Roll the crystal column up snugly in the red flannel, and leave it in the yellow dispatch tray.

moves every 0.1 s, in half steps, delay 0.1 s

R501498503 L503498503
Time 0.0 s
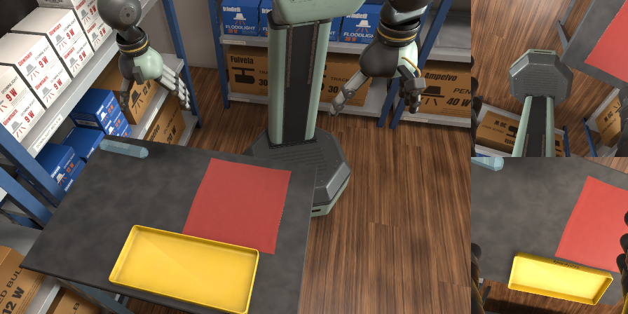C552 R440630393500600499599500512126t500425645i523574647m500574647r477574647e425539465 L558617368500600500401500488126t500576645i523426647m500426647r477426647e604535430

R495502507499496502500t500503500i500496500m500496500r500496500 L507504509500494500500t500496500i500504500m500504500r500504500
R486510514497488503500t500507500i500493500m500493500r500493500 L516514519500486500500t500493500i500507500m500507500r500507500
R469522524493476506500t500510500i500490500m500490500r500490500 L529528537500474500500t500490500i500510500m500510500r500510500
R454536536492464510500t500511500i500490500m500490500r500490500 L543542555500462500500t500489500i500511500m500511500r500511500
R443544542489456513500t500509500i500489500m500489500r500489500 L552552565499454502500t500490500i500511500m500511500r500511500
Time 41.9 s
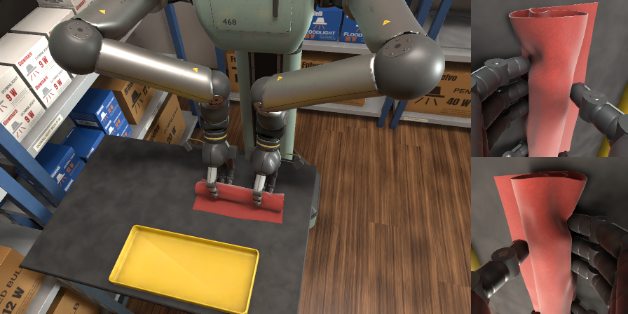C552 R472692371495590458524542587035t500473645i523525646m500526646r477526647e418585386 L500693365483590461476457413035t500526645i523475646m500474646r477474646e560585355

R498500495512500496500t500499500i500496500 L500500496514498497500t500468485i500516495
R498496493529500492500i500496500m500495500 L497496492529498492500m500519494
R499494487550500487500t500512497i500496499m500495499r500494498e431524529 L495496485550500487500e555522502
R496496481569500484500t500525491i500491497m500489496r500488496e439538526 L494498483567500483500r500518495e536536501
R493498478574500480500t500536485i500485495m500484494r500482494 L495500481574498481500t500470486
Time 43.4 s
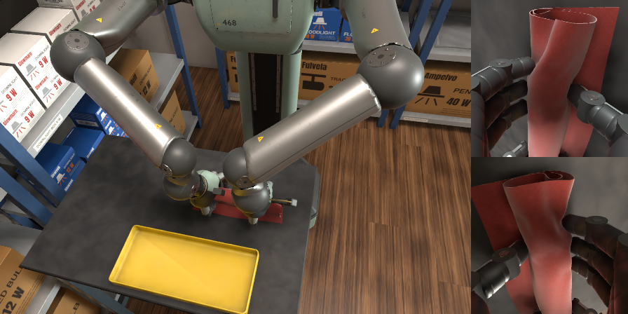C552 R470692365518590540523456587033t500473644i523520645m500524646r477525647e415591387 L499693359505590544476544413032t500524644i523479646m500474646r477475646e554589355

R500488494496500500500t500503499i500507501m500503500r500501499 L498488495496500500500t500499500i500494501m500499500r500498500
R498480493488500504500t500491500i500515501m500510500r500509499 L498480495489500502500t500511501i500487501m500491500r500491500
R499476502469502509500t500488501i500516501m500511500r500510500 L501476503467500507500t500514501i500486501m500490500r500489500
R501480515449502515500m500510500r500509500 L506478513446500511500t500514501m500491500
R505486526433500519500t500493500i500505500m500505500r500504500e457464522 L508486524431500516500t500507500i500495500m500496500r500496500
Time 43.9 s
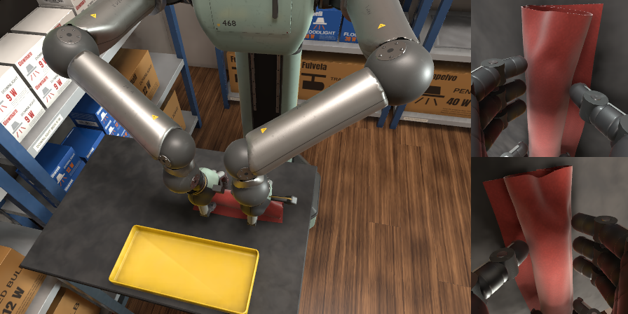C552 R469689364513596525526473593048t500467645i523533646m500533646r477533646e407586390 L499689357502596528475527407048t500533645i523467647m500467646r477467646e564584355

R507496533426500520500t500498500i500501500m500501500e490464509 L507496531426500519500e539472504
R506508528428500519500e525484490 L508508529428500519500e496488500
R504520517431500516500e560510472 L504520519433500519500
R503516508453500510500e558518473 L499516508452502514500
R503506503481500504500e528510487
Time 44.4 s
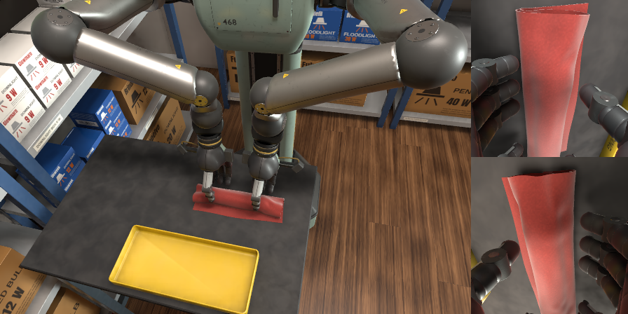C552 R471690369496592462525538589055t500463645i523536646m500536646r477535646e415583387 L500691363484592465476462411055t500537645i523464647m500465646r477464646e563583355

R499500502495500502500 L499500502496500500500
hold
hold
R500504500t500501500i500499500r500499500 L500504500t500499500i500501500m500501500
R501508498t500504500i500496500m500496500r500496500 L501508498t500496500i500505500m500504500r500504500
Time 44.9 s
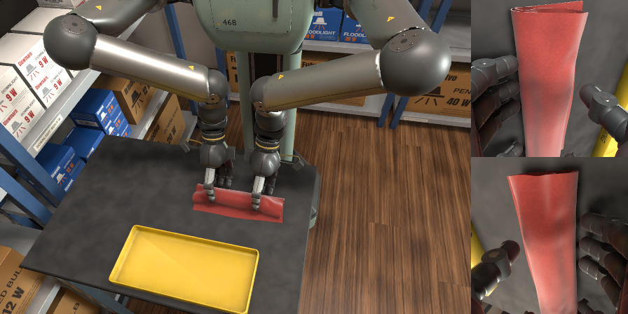C552 R471690368495590457524543587055t500463645i523536646m500536646r477535646e416583387 L500691362483590461476458413055t500537645i523464647m500465646r477464646e562583355

R500508496t500508500i500492500m500492500r500492500 L500508496t500492500i500508500m500508500r500508500
R500504496t500511500i500489500m500489500r500490500 L498504495t500489500i500511500m500511500r500511500
R499504497t500512500i500488500m500488500r500488500 L499504497t500488500i500512500m500512500r500511500
R499504497t500507499i500497500m500497500r500497500 L499502497t500497500i500502500m500502500r500501500
R499502497t500519494i500490498m500491498r500490498 L499502497t500484496i500509498m500508498r500508499
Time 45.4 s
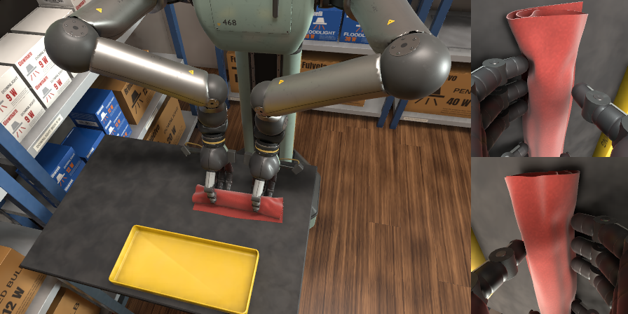C552 R471692367495590457524543587035t500472645i523524647m500525646r477525647e416584387 L500693361483590461476458413035t500528645i523476647m500475647r477475646e562585355

R499502497504500500500t500532486i500485495m500484495r500483495 L499502497502500501500t500472489i500514495m500516495r500515496
R498500495514500497500t500534484i500483494m500481494r500481494 L498500495514500497500t500467485i500518494m500520494r500519495
R498498493528500494500t500533485i500485495 L497498492529500492500
R499498487550500487500e441530524 L494498487550500487500t500470487i500513496m500518495r500517495e538520502
R495498481569502482500e452546520 L494498483567500483500e523538500
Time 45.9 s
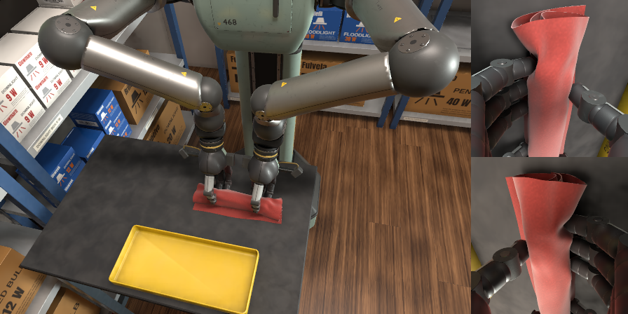C552 R470692366498596472525528593034t500474644i523522646m500526646r477526647e407586390 L499693359488596475474473407034t500526644i523479646m500474647r477474647e568585355

R495500479574502480500 L494498483573500483500e486528497
R496502481569500482500 L495504485570498484500i500515495m500519494e446520494
R499506487564502484500t500531486e572508468 L496506488566498485500t500470487r500518494e408506499
R501504492545502489500i500489496e578496470 L495502492549498489500t500469486i500518494m500519494r500518494e406496504
R503500497519502496500e543496482 L496500494526498495500r500519494
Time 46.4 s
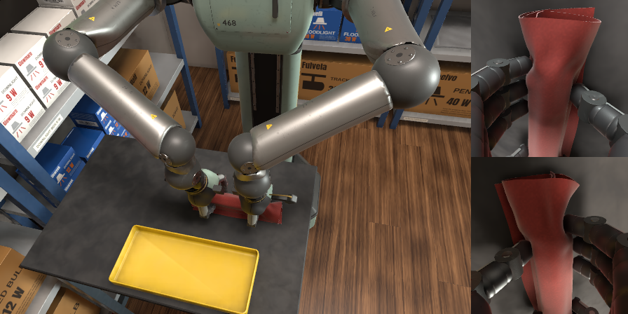C552 R469692361516591538524459588033t500477643i523518645m500528647r477528647e418590386 L498693355505593537475537411034t500526644i523476647m500474647r477474647e553588355

R503498503t500529487 Lt500468486m500520494
hold
hold
hold
Rt500529487m500480494 Lt500470487m500520494
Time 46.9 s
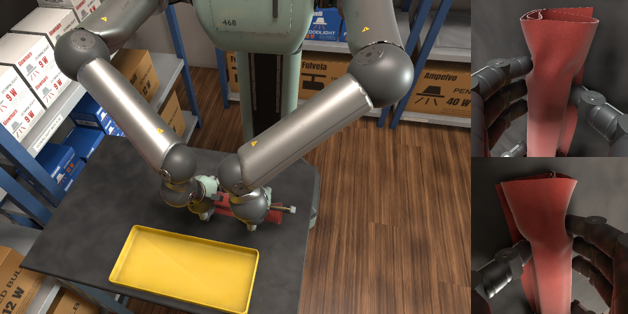C552 R469692362517590541524456587033t500476643i523519645m500528647r477528647e418590386 L498693355506590544476544413033t500524644i523476646m500473647r477473647e550588356

Lt500471487r500519494
Li500517495m500520494
Rr500480494 Lt500472488i500515495m500519494
Lr500518495
hold
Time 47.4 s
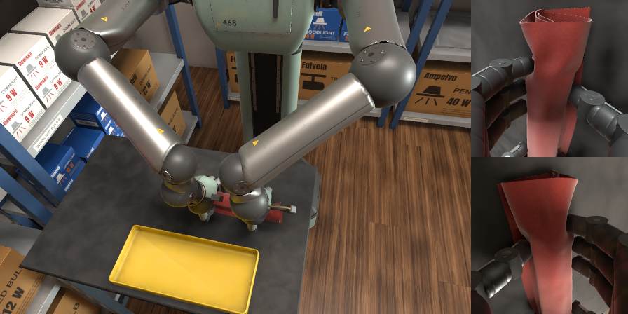C552 R469692362517590541524456587033t500476644i523520645m500527647r477528647e418590386 L498692355506590543476543413033t500524643i523478646m500473647r477474647e551588355

Rt500529487 L498502506500500500500
R503498497t500521491i500493498m500486496r500486496 L497500501t500480492i500508497m500514496r500513496
R502496494t500504498i500505500m500498499r500497499 L496498499t500498499i500497500m500502499r500501499
R501490492497502501500t500489501i500514501m500508500r500507500 L495490496496500500500t500511501i500487501m500493499r500492500
R501482492491502501500t500486501i500516501m500509500r500508500 L498484495490500503500t500514502i500486501m500491500r500490500
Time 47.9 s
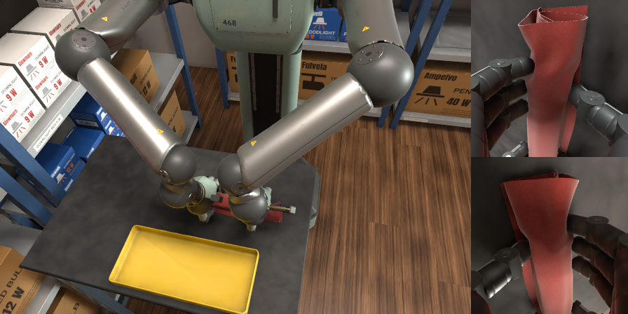C552 R469692360517590540524457587035t500475644i523522645m500528647r477528647e419589386 L498692354506590544476544413034t500524643i523477646m500472647r477473646e550587356

R499484502478500507500t500484501m500510500r500509500 L502486501476500506500t500516502i500487501m500491500r500490501
R502492511464500510500t500491501i500506501m500505500r500505500 L505494510463500507500t500509501i500494500m500495500r500495500
R504502517453500512500t500497500r500502500 L504502517454500512500t500503500i500498500
R505512519450500513500 L504512519452500514500
R506522513466500510500m500499500 L501522513465498508500
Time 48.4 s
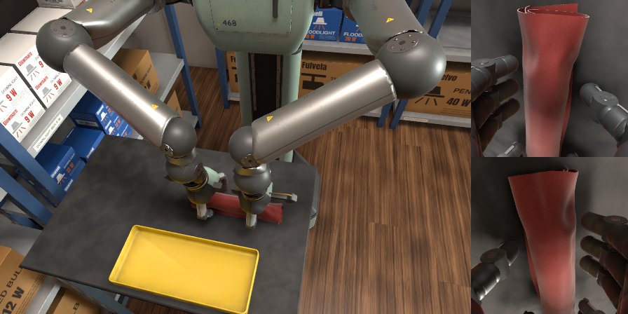C552 R469691361509599511526487596057t500462645i523537647m500537646r477536647e408585390 L498691355498599514473513405057t500538645i523464647m500464647r477464647e565584355

R503528503484500509500 L498528506480500501500
R501522498495500507500 L498522499493500497500
hold
Ri500499500
Li500501500
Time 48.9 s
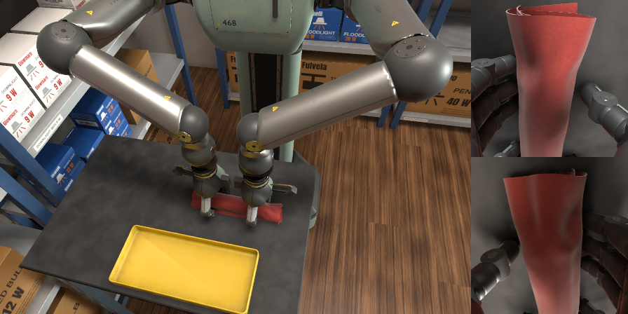C552 R469695361502600500527500596056t500462645i523537647m500536646r477536647e410587389 L498696355497600501474500404056t500538645i523463647m500464647r477464647e563586355

hold
hold
Ri500499500
R499500502
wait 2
Rt500503500i500497500m500497500r500497500 Lt500497500i500503500m500503500r500503500
Rt500507500i500493500m500493500r500493500 Lt500493500i500507500m500507500r500507500
Rt500510500i500490500m500490500r500490500 Lt500490500i500510500m500510500r500510500
Rt500512500i500488500m500489500r500489500 Lt500488500i500512500m500512500r500512500
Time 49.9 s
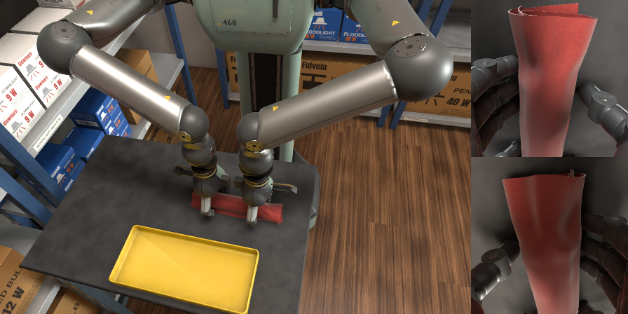C552 R469695362502600500527499596049t500465645i523534647m500532647r477533647e410587389 L498696355497600501473500404050t500535645i523468647m500467647r477468647e563586355

Rt500508500i500492500m500494500r500493500 Lt500498500i500501500m500501500r500501500
Rt500504500i500498500m500498500r500498500 Lt500495499i500503500m500502500r500503500
Rt500507498i500497499m500496499r500496499 Lt500492498i500504499m500504499r500504499
Ri500497499
R501498503 L501496503
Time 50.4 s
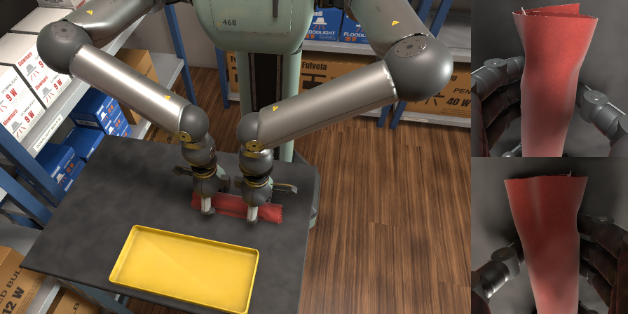C552 R469695362502600500527500596035t500473645i523526646m500526647r477526647e410587389 L498696355497600501473500404036t500527645i523475647m500473647r477473647e563586355

R499492502 L500488500r500505499
R499480497498500499500 L499478497498500499500
R497464490r500496499 L497464492
R494452483496500499500t500505499 L494452483497500501500m500505499e499466504
R492444471496500500500 L492444471495500502500
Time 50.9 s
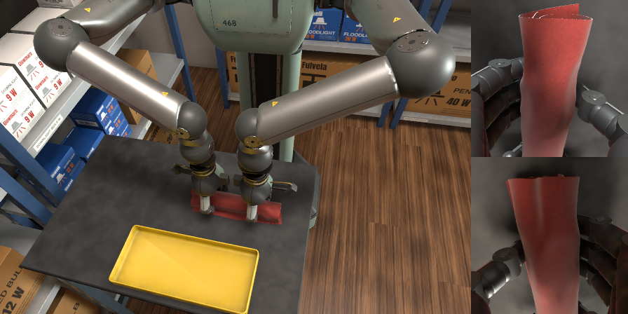C552 R469690360503600499526500596033t500474644i523524646m500525646r477525647e408583390 L497690354497600500473499404035t500526645i523477646m500474647r477473647e564581355

R487446461495500502500e503462503 L487446461
R479454449493500502500m500496499e500468504 L478454451496500500500
R469468443493500502500e496482505 L468468445493500502500
R457484438493500502500e497492503 L457484440490498503500
R454494437491500501500i500499500e497500501 L451494438490498503500
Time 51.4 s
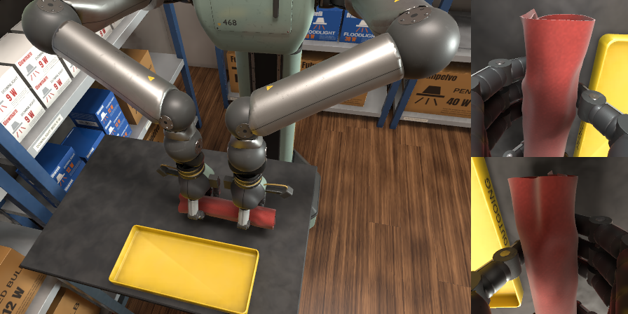C552 R462679346502600493526506596032t500475644i523524646m500525646r477525647e407576392 L491679340496600495473494404034t500526645i523478646m500474647r477474647e558575356

R452498434490500503500e497504501 L452498436490498503500
R449500433490498503500t500505499e503508497 L450498436490498503500
R452500434490498503500e503506497 L449498437490498503500
R452500434490500503500e506508496 L450498436490498503500
R454500437491498501500i500499500e508508495 L453500439490500503500
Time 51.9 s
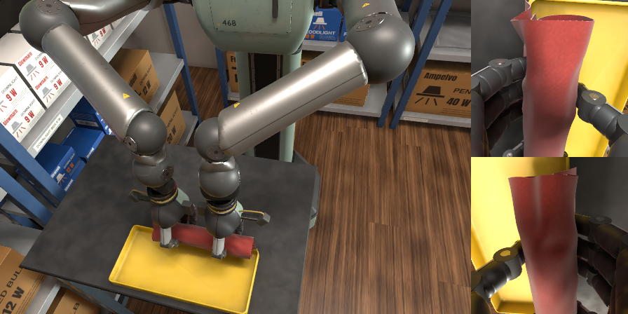C552 R448680327499599485525514596032t500475644i523523646m500525646r477525646e407577391 L476680322494599487475486404034t500526645i523478646m500474647r477474647e542578358

R460498448493498502500 L459498450492500503500
R472496461493500502500r500496499 L471496465493498502500
R486498480 L485496479
R498496495 L496496494497500501500
Rm500496499
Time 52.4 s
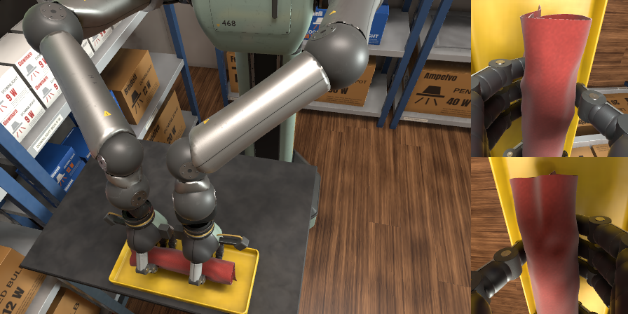C552 R439680316499598481524519595032t500475644i523523646m500525646r477525646e408578391 L468680311493598482476481405034t500526645i523478646m500474647r477474647e533581360

hold
hold
hold
hold
hold
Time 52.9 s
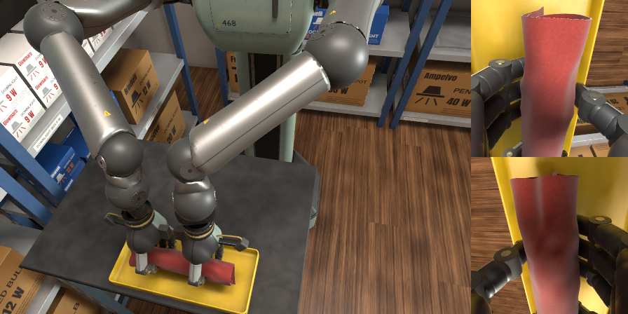C552 R439680316499598481524519595032t500475644i523523646m500525646r477525646e408578391 L468680311493598482476481405034t500526645i523478646m500474647r477474647e533581360

hold
hold
R501504503 L501504503
R500516500 L500514500
R500528500 L500528500
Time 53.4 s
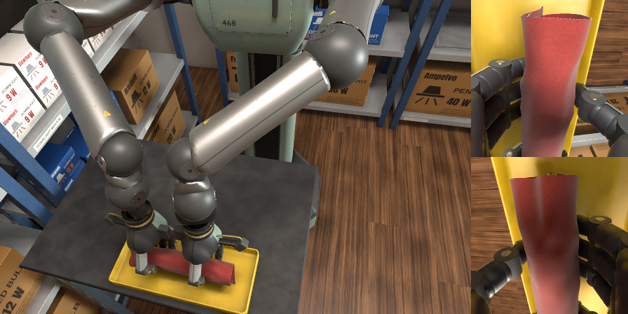C552 R439681316499598481524519595032t500475644i523523646m500525646r477525646e409579391 L468681311493598482476481405034t500526645i523478646m500474647r477474647e532582360

R502538501 L503538499
R502536505 L505538504
R505532510 L505532510
R505524515 L505524515
R504518517 L504518517
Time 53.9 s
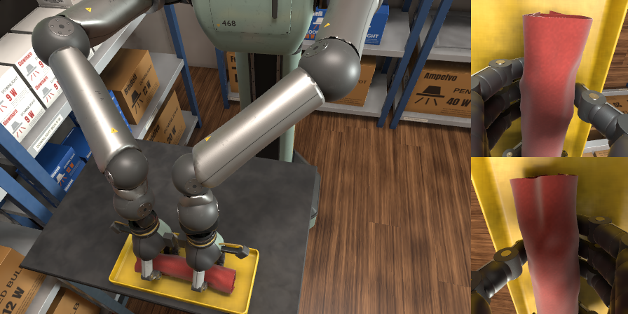C552 R440691317499598481524519595031t500475644i523523646m500525646r477525646e409585390 L468691312493598482476481405034t500526645i523478646m500474647r477474647e532588360

R504510512 L504512512
R503504508 L503506508
Ri500499500
R501502503r500496499
hold
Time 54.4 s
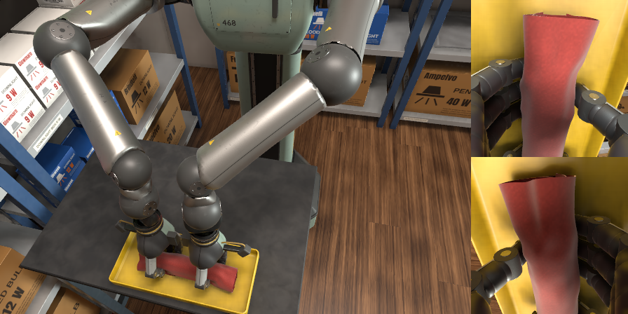C552 R440693319498598480524519595031t500475644i523522646m500524646r477525646e409586390 L469694314493598482476481405034t500526645i523478646m500474647r477474647e532589360

hold
hold
hold
L504496501
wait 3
Rm500497500
R501498503t500501500i500504501m500501501r500499500 Lt500498499i500497500m500501499r500501499
Rt500492501i500510501m500508501r500507500 L501494503t500506500i500490501m500494500r500494500
R499496502t500487501i500514501m500513501r500511501 Lt500512500i500486501m500490500r500490500
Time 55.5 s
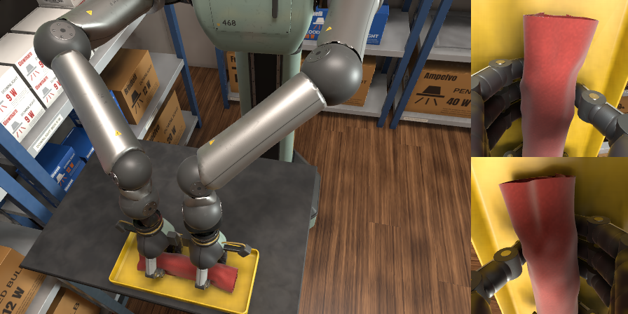C552 R440693319498598481524519595031t500475644i523523646m500524646r477525646e409586390 L469694313493598482476481405035t500526645i523477646m500473646r477474647e533589360

R500496504t500486500i500515501m500514500r500512500 L503492503t500513500m500490500r500489500
R500494504t500488500i500514501m500512500r500508500 L503492503
R500492504t500495500i500512501m500510500 L503490503t500505500r500497500
R500486504i500509500m500504500r500501500 L502486505m500499500
R502476505i500503500m500499500 L502476505i500499500
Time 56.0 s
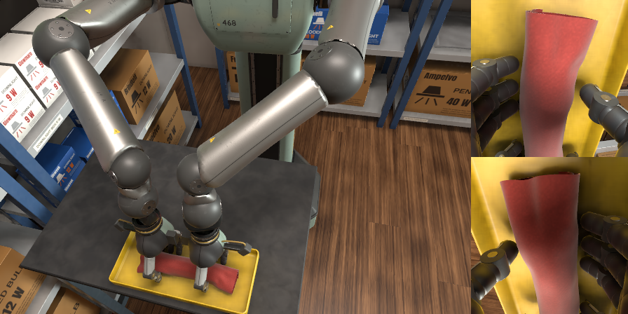C552 R440692319499598481524519595061t500461645i523540647m500539647r477537647e408585390 L469692314493598482476481405058t500539645i523464647m500463646r477463647e534588359

R503464508t500501500i500497500 L504464506
R506446513 L510448513
R509430516i500496500 L515432517
R519418522m500499500 L524416522
R530414529e502448511 L530414527e543440500
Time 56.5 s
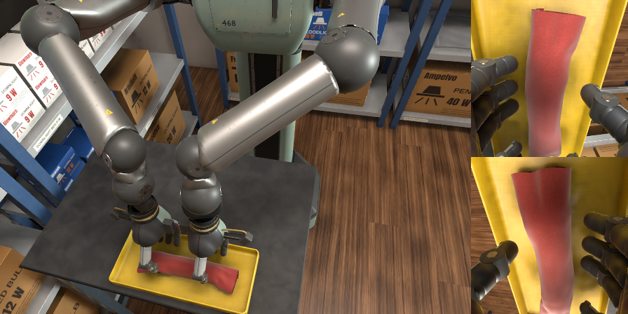C552 R441678322499598480524519595059t500461645i523538647m500538647r477537647e404575393 L471679316493598482476480405058t500539645i523464647m500463646r477463647e541577358

R527428525 L529428524e540452503
R521448519 L522448519502500501500e529468503
R512474509 L512474509
R504492501
hold
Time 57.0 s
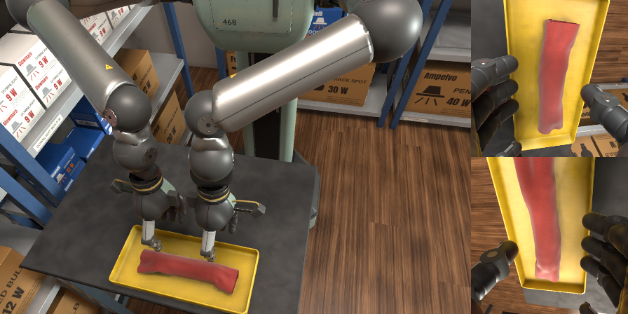C552 R447664326499598480524519595058t500461645i523538647m500537647r477537647e405568395 L476664321492598482476481405058t500539645i523464647m500463646r477463647e547569359

hold
hold
hold
R501496503
R501496503
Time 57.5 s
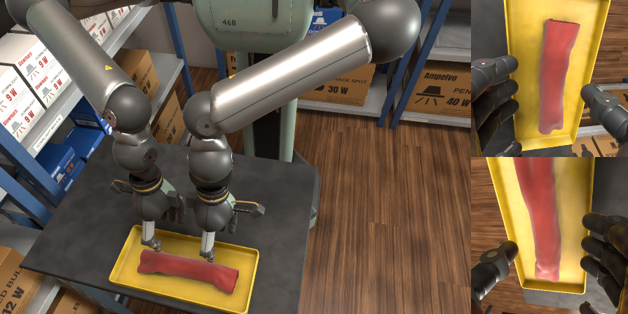C552 R447664326499598480524519595058t500461645i523538647m500537647r477537647e405568395 L476664321492598482476481405058t500539645i523464647m500463646r477463647e547569359

L501498503
R503498503
hold
hold
hold
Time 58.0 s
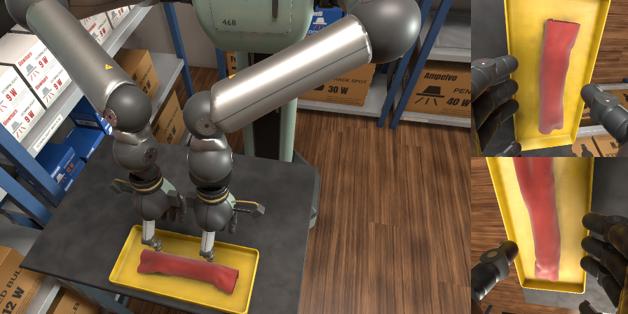C552 R447664326499598480524519595058t500461645i523538647m500537647r477537647e405567395 L476664321492598482476481405058t500539645i523464647m500463646r477463647e547568359

hold
hold
hold
hold
hold
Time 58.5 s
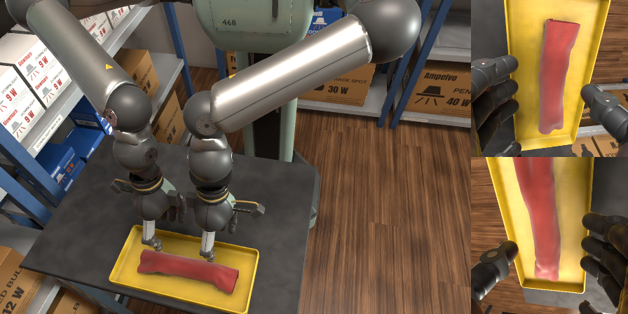C552 R447664326499598480524519595058t500461645i523538647m500537647r477537647e405567395 L476664321492598482476481405058t500539645i523464647m500463646r477463647e547568359

done
